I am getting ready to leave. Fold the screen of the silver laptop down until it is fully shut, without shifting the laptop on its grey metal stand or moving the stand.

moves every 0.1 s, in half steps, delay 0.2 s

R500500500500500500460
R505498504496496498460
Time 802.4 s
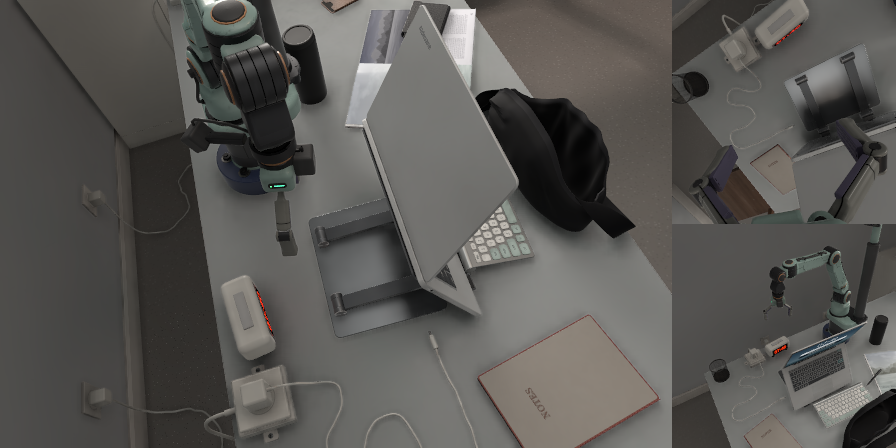C557 R470623332494600494497506600092e445576397

R512494511491490494460
R523488521485482488460
R532482527478476483460
R539480535473470480460
R543478537472466478467
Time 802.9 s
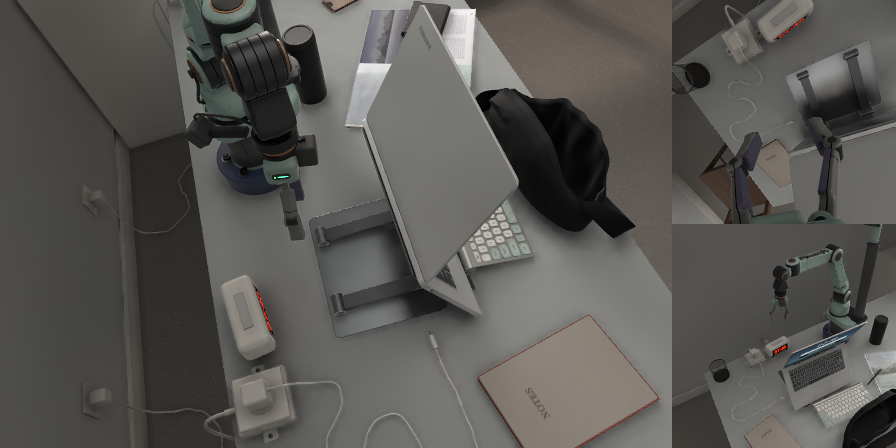C557 R472622333498599489492511599039e444574400

R544478539469464477500
R546476539469464477500
R546476539469464477500
R546476539469464477500
R547478541470464476500
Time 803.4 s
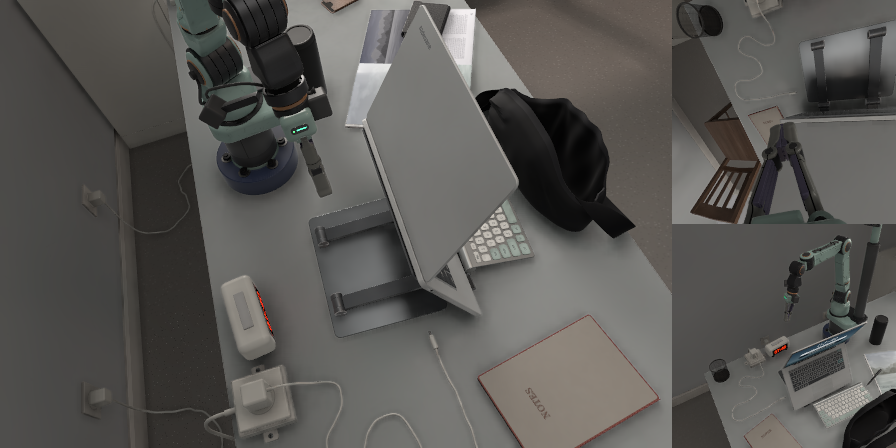C557 R480618340516594471473533591000e437570412

R547478541469464474500
R547478541469464474500
R547478541468464476500
R549478540469464477500
R549480540469464477500
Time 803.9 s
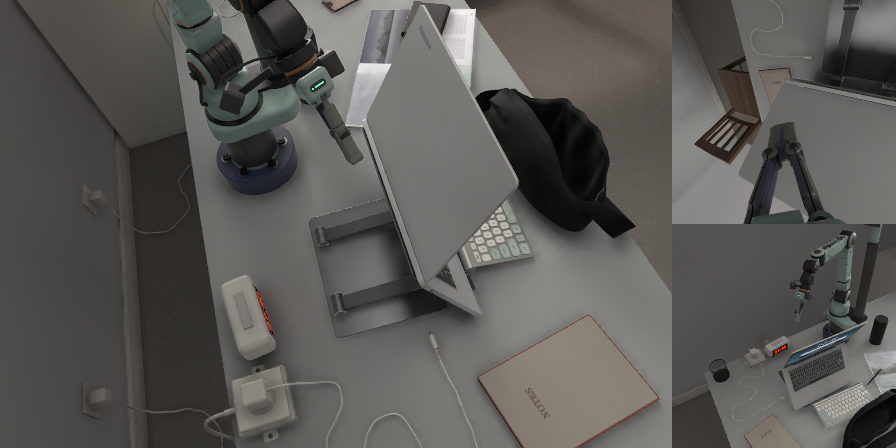C557 R489613348539582459461555573000e429568422

R549480540469466477500
R549482540469464477500
R551482539469464477500
R551484539470464476500
R551486539469464474500
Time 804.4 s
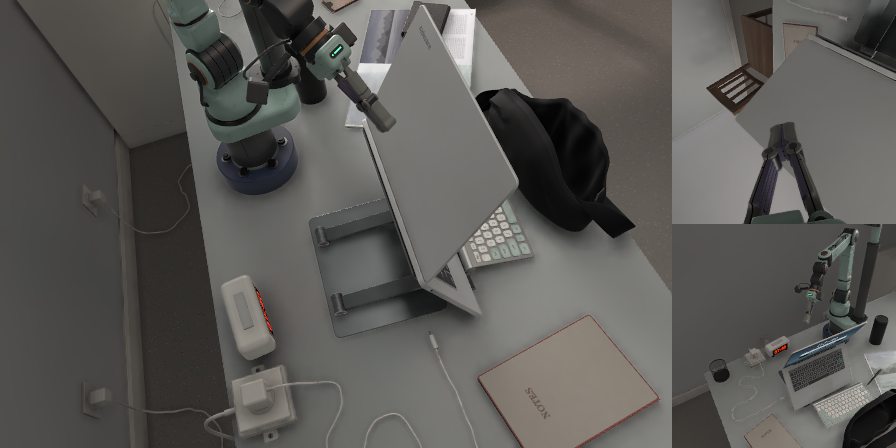C557 R499610355561566455455575550000e424568428

R553486538469464474500
R551488536468464476500
R553490535469466477500
R555492534469466477500
R554496532470466476500
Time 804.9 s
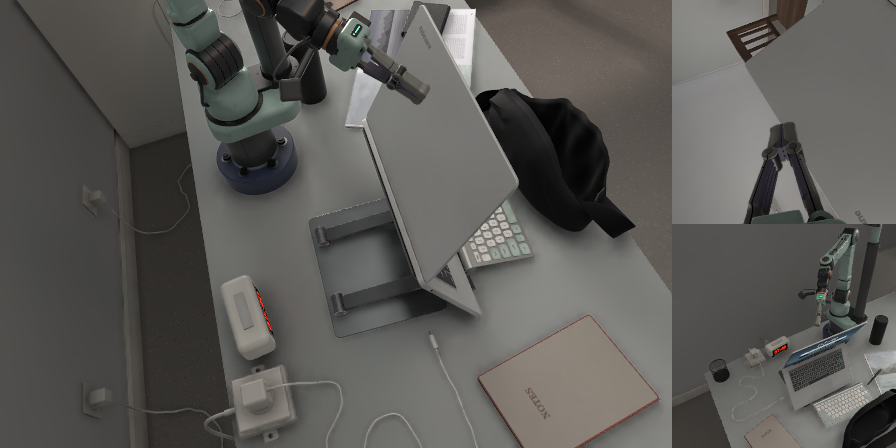C557 R509607362580546461460589522000e422568429

R551498527473468480500
R542502521476474482500
R530500514484482486500
R517500508
hold
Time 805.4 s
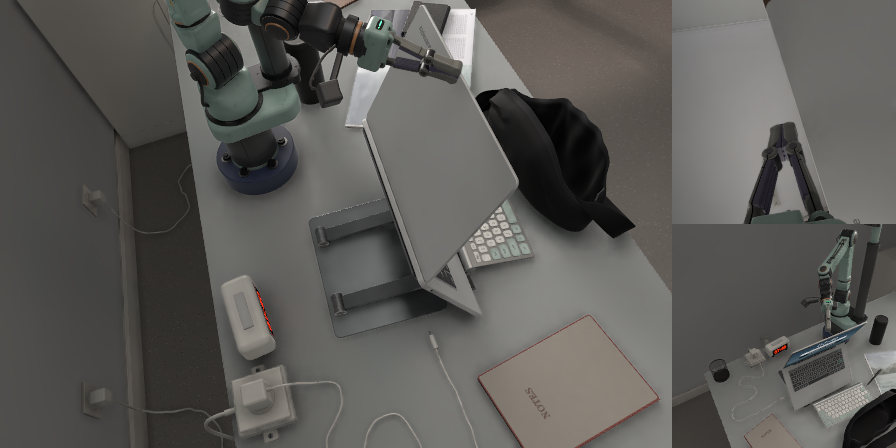C557 R518606368592528472470596497000e427568425

R503500501499498498500
hold
hold
R500502500
R507510503
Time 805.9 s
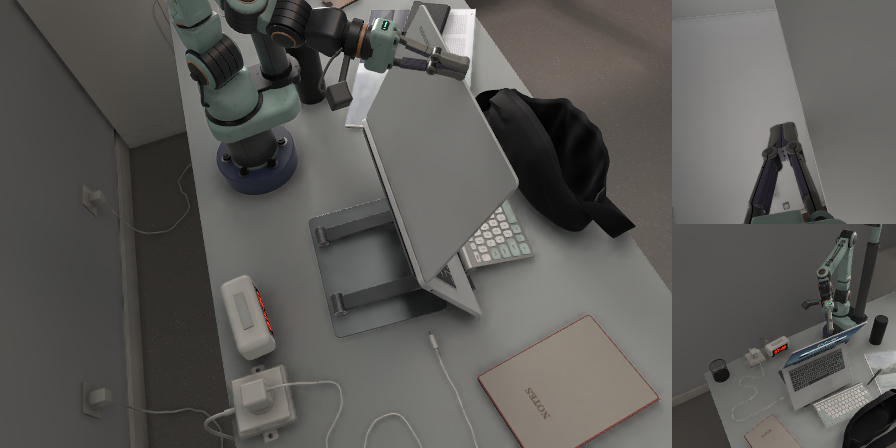C557 R520606368593524474473596494000e429568423

R514520503
R520528506
R525532505
R529532508499498503500
R531530508
R536536508
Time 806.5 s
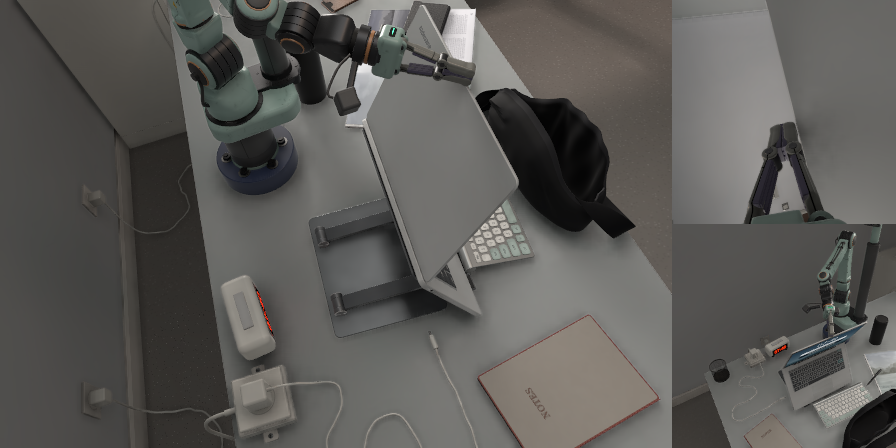C557 R522610369593524474473596494000e431568421

R536538508502498506500
R528532506
hold
hold
hold
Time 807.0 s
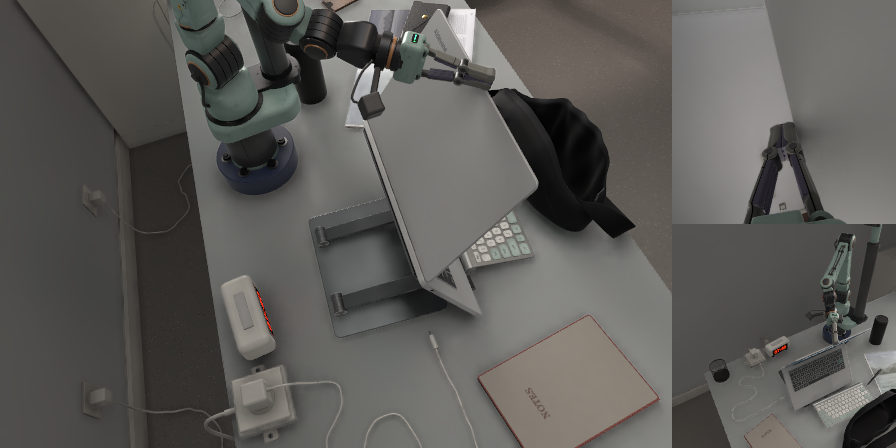C557 R529614370594525475473596493000e436568418

hold
R519524504502498506500
R540542510501498509500
R565568516500496514500
R578592519497496518500
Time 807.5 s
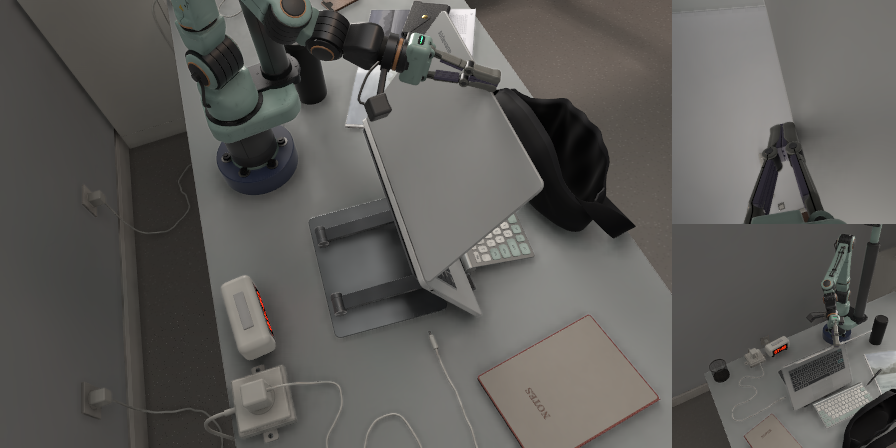C557 R531615371593526475472596493000e437569417

R581612519496496524500
R578626519497496528500
R567636516497496535500
R556642514494496539500
R541650509493496545500
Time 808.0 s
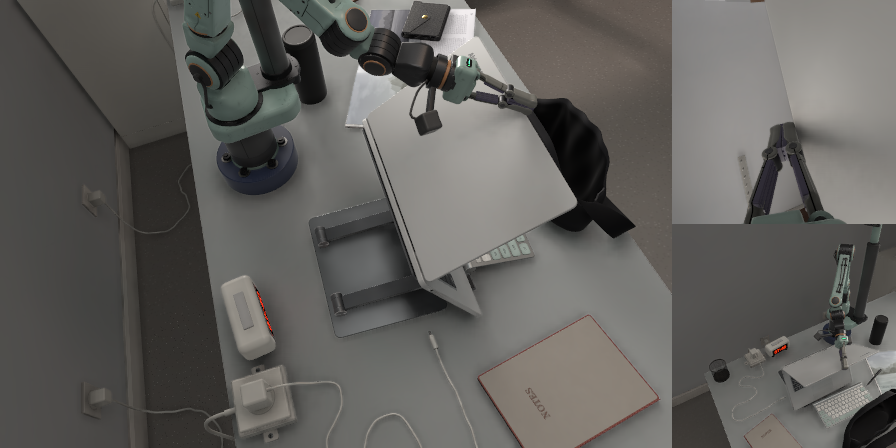C557 R546633374590537477460591490000e451573411

R528652506492498548500
R512648504491498549500
R500636500492498548500
R492614498493498540500
R487584499494500535500
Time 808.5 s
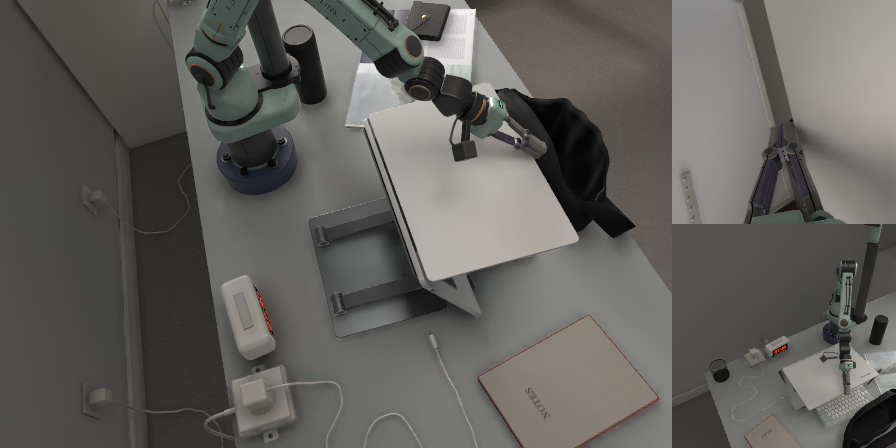C557 R553660376577559476437576485000e467582407

R490532504494500532500
R491486508494500532500
R477462505492500536500
R465460497490500540500
R457482492489500543500
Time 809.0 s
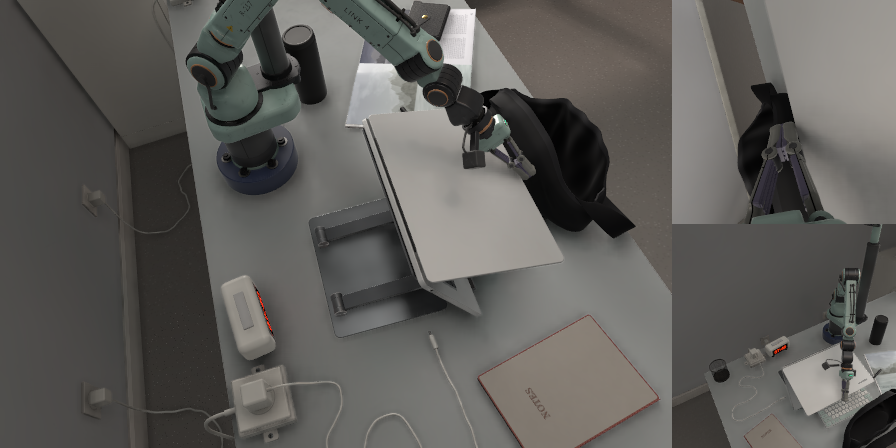C557 R551669376562574474421559482000e474587407

R461506492490500544500
R470534493491500541500
R478558495490500540500
R475580495491502541500
R467594493490502544500
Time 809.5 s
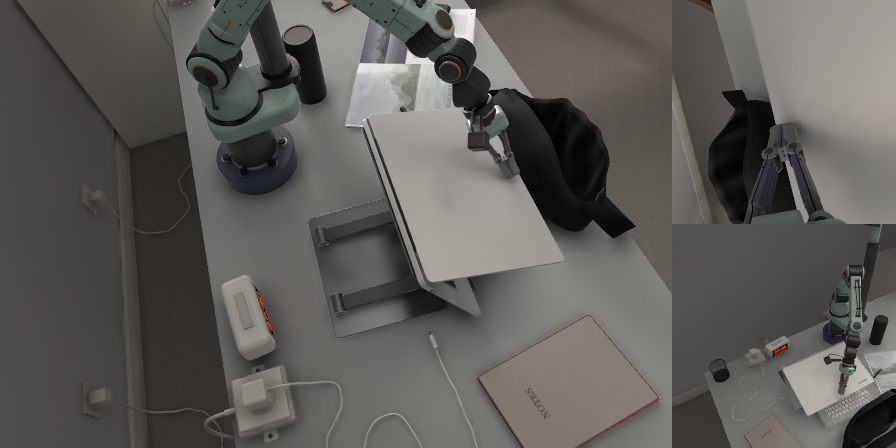C557 R545668375540586469409535479000e473585412

R457600489489502545500
R450598489490500547500
R442596487490500547500
R438590485490500544500
R438580485491500541500
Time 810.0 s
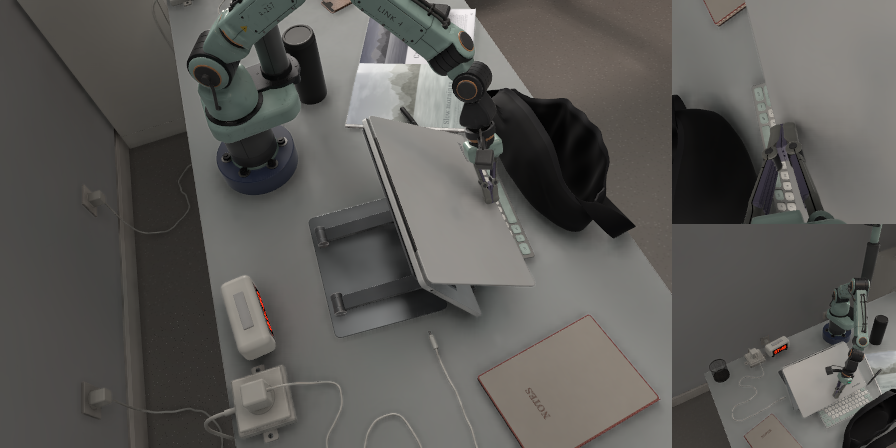C557 R538685374514592462403506478000e483595414

R442568487492500536500
R452554488495500529500
R460542490495500522500
R472534494497500514500
R481528496498500508500
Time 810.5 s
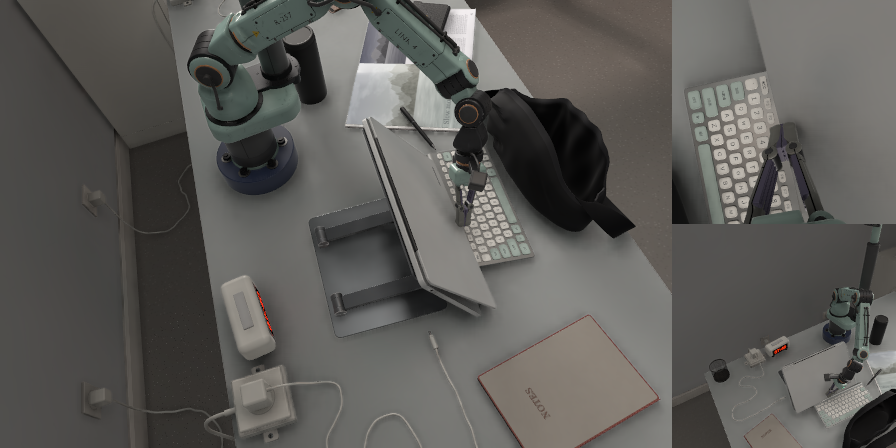C557 R528697372492590457404481478000e490604416

hold
R492514498
hold
hold
R492514498
R492516498
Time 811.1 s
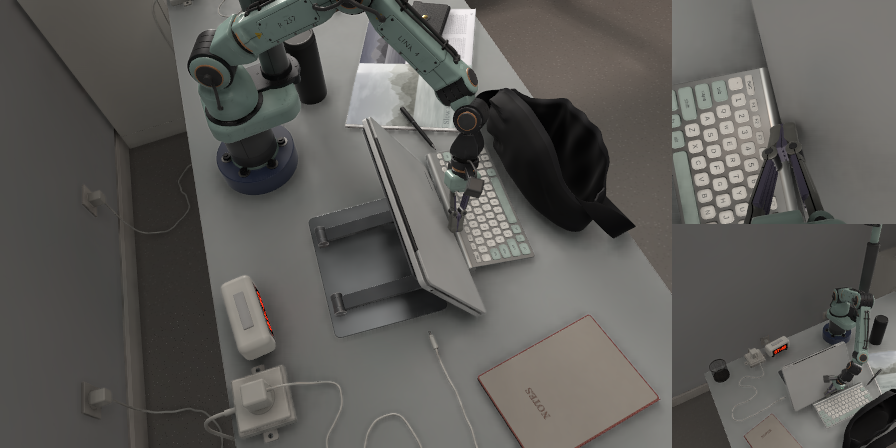C557 R526700371487589456405476478000e491607416

hold
R492516498
hold
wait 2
R503490501501498494500
R514468503502494489500
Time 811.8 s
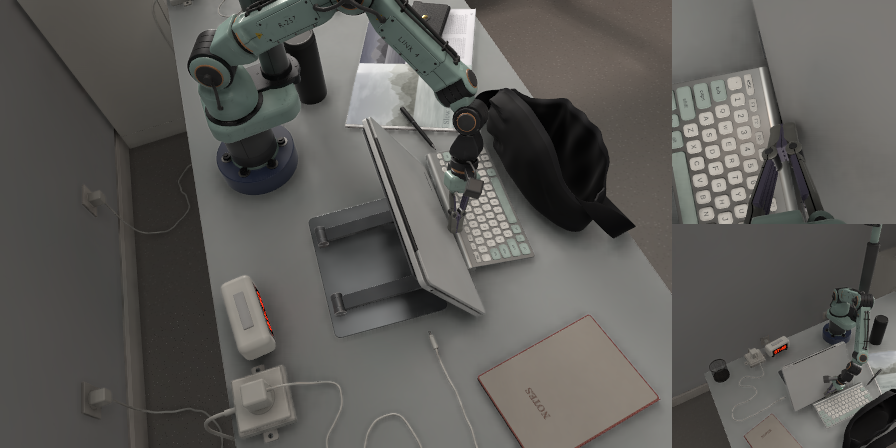C557 R526701371488589456405476478000e492608416

R525442505504492481500
R536422508504490476500
R539420508504490476500
R534430509503490479500
R525452505502492485500
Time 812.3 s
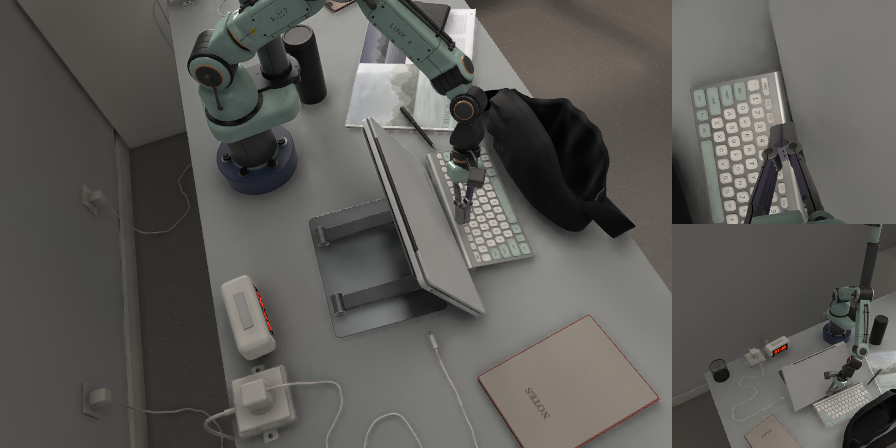C557 R529693372498590457405485474000e488602416

hold
hold
hold
R500498500
hold
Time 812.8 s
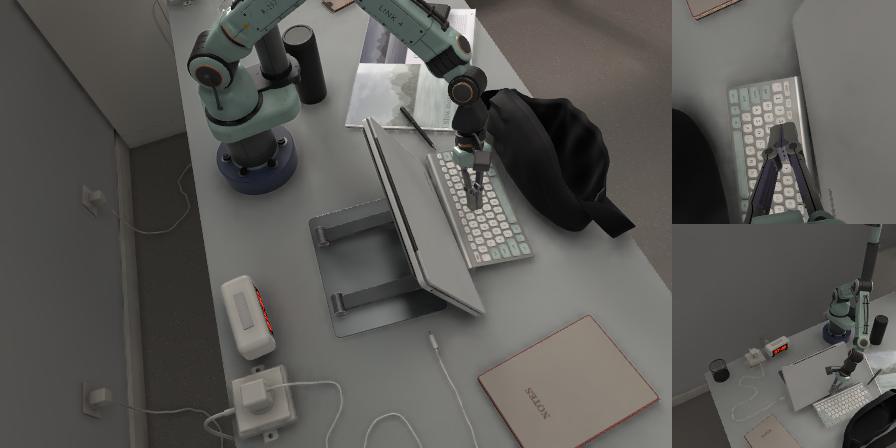C557 R533685373507591458405493470000e484596416

R500496500500500500540
R503480501501498494540
R506460501502494489540
R508438502503492482540
R508424502502490477540
R508424502502490477540
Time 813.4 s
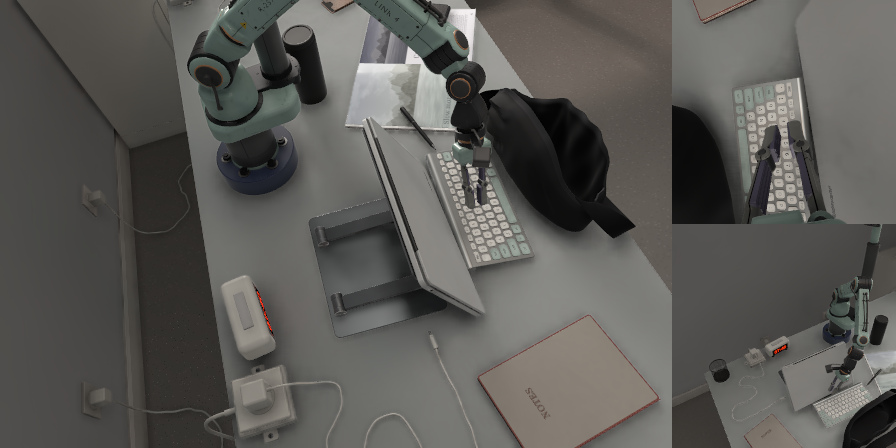C557 R534682373510591459405497468017e483594416

R506434501504490481540
R504456502503494486530
R503476501
hold
hold
